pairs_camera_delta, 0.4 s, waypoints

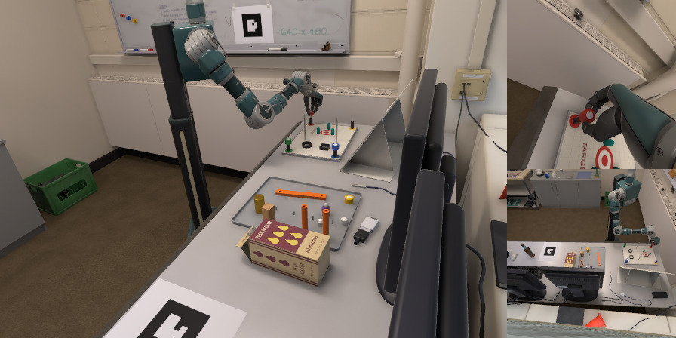R 295 -292 1681, 10 86 49, 66 -43 62, 22, tips 15 27 124, 24 64 125, 6 63 125, -10 42 56, -22 42 51. Base. Camera 1420, -10 -87 -49

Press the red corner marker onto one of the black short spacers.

position x=+1 y=+6 z=+2 rotation rx=+0.2 ry=-0.7 rz=+1.1 grip=-14 thumb thumb_x=+2 thumb_y=+17 thumb_z=-5 index index_x=-3 index_y=-10 index_z=-3 middle middle_x=-1 middle_y=-7 middle_z=-3 ring ring_x=+0 ring_y=+1 ring_z=+0 little little_x=+0 little_y=+0 little_z=+0 | base forward=+0 left=+0 turn_left=+0.0
